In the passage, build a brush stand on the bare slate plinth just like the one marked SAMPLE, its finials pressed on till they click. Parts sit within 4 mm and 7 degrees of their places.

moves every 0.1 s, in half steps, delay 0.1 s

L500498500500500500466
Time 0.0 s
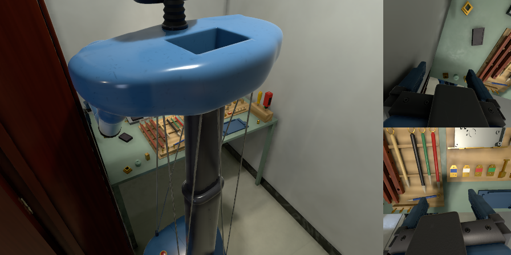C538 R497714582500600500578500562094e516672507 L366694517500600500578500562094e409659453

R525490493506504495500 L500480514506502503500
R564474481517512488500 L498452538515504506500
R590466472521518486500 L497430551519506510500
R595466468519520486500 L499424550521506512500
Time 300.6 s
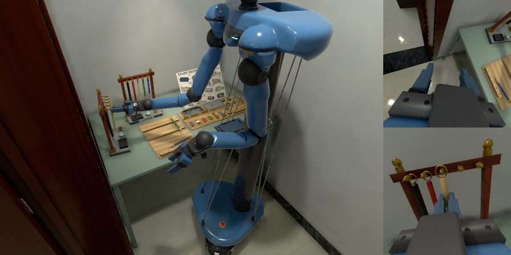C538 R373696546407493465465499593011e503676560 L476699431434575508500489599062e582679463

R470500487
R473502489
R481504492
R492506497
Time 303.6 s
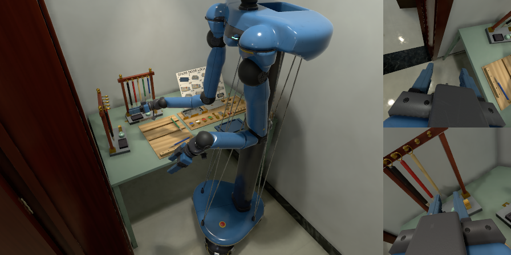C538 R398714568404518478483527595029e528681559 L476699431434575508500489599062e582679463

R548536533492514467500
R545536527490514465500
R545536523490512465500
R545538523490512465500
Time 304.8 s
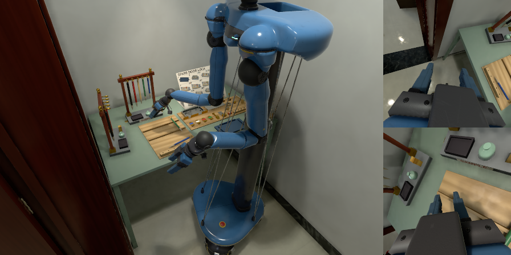C538 R431738586441581496543536583029e538682555 L476699431434575508500489599062e582679463

R555518522495520468500
R557516520495520468500
R558512520497520468500
R558508518497520470500
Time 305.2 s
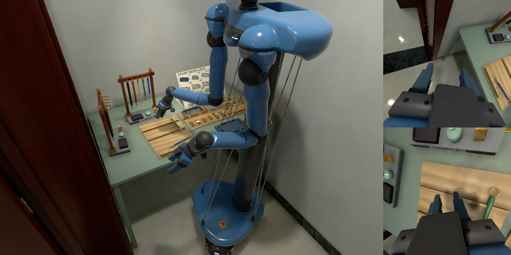C538 R444742591461592500563527573029e538682555 L476699431434575508500489599062e582679463

R558506518495522470500
R560504516495522470500
R560500514497522470500
R562498511497522470500
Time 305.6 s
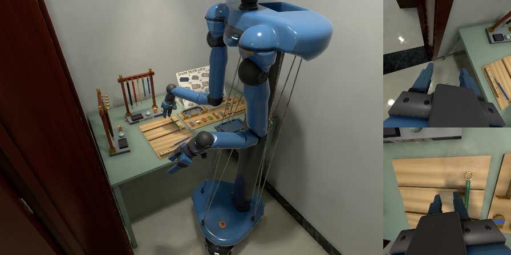C538 R457743595483599501579513560029e537682556 L476699431434575508500489599062e582679463

R557500508497520472500
R535510504498512482500
R510518501
R500514500
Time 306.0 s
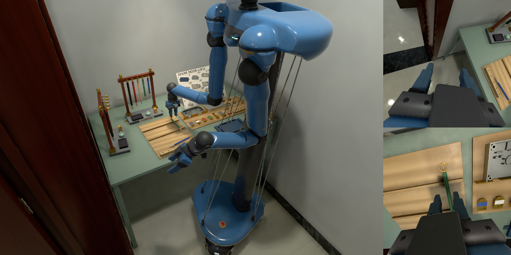C538 R467744596499600501587500550029e537682556 L476699431434575508500489599062e582679463

hold
hold
hold
R498500498498500500507
hold
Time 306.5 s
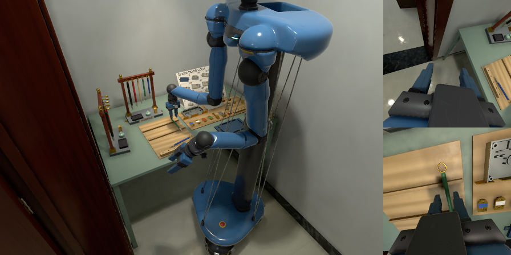C538 R467746596499600500586500550029e536682556 L476699431434575508500489599062e582679463

R500504500
R500508500500498500500
R500510500
R500512500
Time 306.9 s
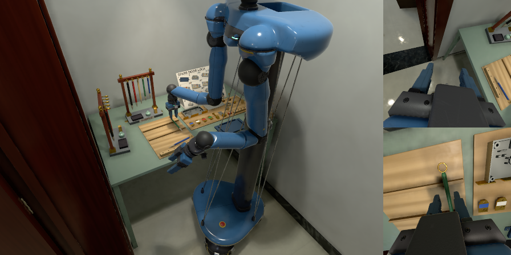C538 R467747596499600500586501551036e536682556 L476699431434575508500489599062e582679463

R502520500
R500528500
R500532500
R500530500
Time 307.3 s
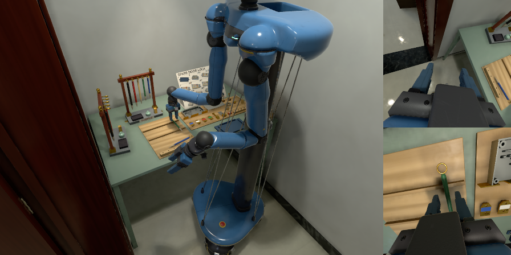C538 R467752596499600500586501551036e536682557 L476699431434575508500489599062e582679463

R500524500
R500518500
hold
hold
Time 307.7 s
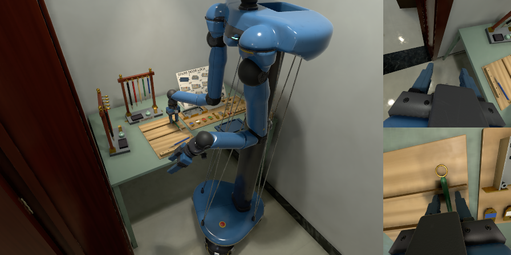C538 R467757596500600500586501551036e535682557 L476699431434575508500489599062e582679463

hold
hold
R500500500500500498464
hold
R500500500500500500500
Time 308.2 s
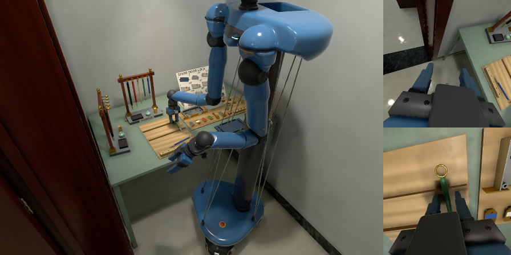C538 R467757596500600500586500551036e535682557 L476699431434575508500489599062e582679463

hold
hold
hold
hold
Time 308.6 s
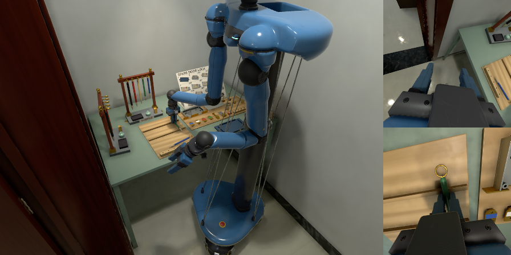C538 R467757596500600500586500551010e535682557 L476699431434575508500489599062e582679463

hold
R500496500
R500488500
R500474500
R500460498
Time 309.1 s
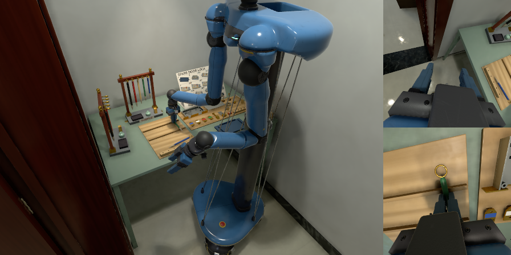C538 R467755596500600500586500551010e535682557 L476699431434575508500489599062e582679463

R486460498501496506500
R462470498500486518500
R443478498501480526500
R437480497503480530500
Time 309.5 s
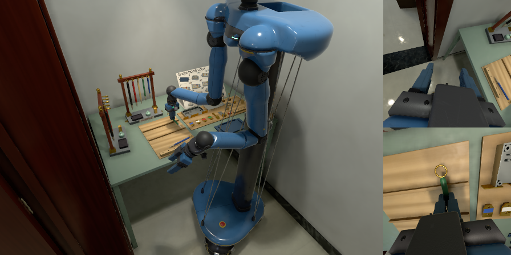C538 R463748596494600500583505555010e536682557 L476699431434575508500489599062e582679463

R437478493503478530500
R439476491503478530500
R441474492503480530500
R441472490503480530500
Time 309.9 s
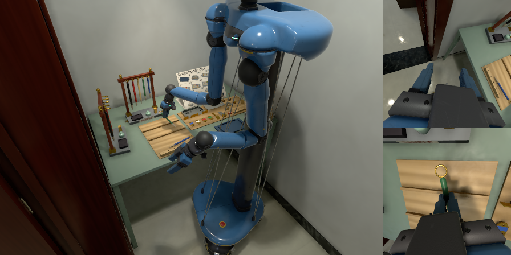C538 R447743594469595499568523570010e536682557 L476699431434575508500489599062e582679463

R440470488503480530500
R442468488505480530500
R444464488507480529500
R444462488507480529500
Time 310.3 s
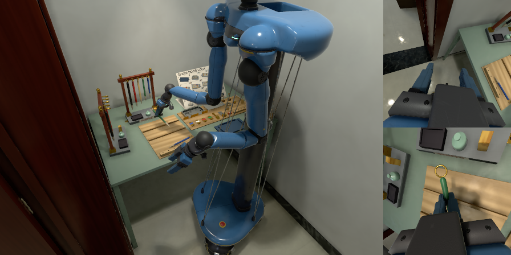C538 R436737592452587496553533579010e535682557 L476699431434575508500489599062e582679463

R446460488505480530500
R446460486505480532500
R448458486507482531500
R450456485509484531500
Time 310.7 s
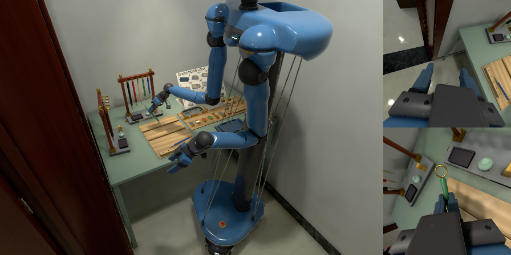C538 R422727589432573491529538588010e533682558 L476699431434575508500489599062e582679463

R450456485509484529500
R452456483509484529500
R454456483509484531500
R454456483509484531500
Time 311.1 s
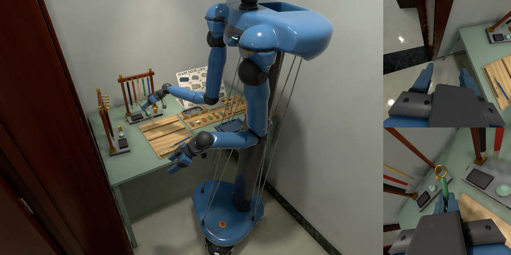C538 R411718585419556486509536593010e531682559 L476699431434575508500489599062e582679463

R456458481509484531500
R457464478509482531500
R457468475509482531500
R456472469509482531500
